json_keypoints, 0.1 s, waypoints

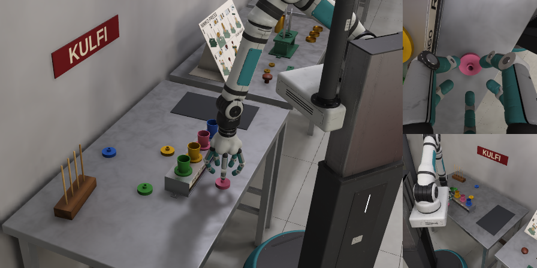R 105 428 70, 2 0 -100, -100 -9 -2, 59, tips 0 -38 147, 36 -11 147, 22 31 147, -22 30 147, -36 -12 147. Base. Camera -1091 1148 1123, 74 -39 -55, -44 -90 4
{"arm": {"points": [102.6, 428.1, 190.2, 144.5, 431.6, 71.0, 65.7, 424.4, 69.3], "thumb": [0.0, -37.7, 147.0], "index": [35.8, -11.4, 147.0], "middle": [22.2, 30.5, 146.9], "ring": [-21.9, 30.1, 146.6], "little": [-35.8, -11.5, 146.6]}, "base": [0.0, 0.0, 0.000]}

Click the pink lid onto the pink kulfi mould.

{"arm": {"points": [101.9, 426.4, 178.2, 142.5, 430.5, 58.6, 63.6, 423.3, 57.9], "thumb": [0.0, -37.8, 147.0], "index": [35.1, -11.1, 147.1], "middle": [22.2, 30.7, 146.9], "ring": [-21.3, 29.2, 147.1], "little": [-34.8, -10.8, 147.4]}, "base": [0.2, 0.0, 0.000]}
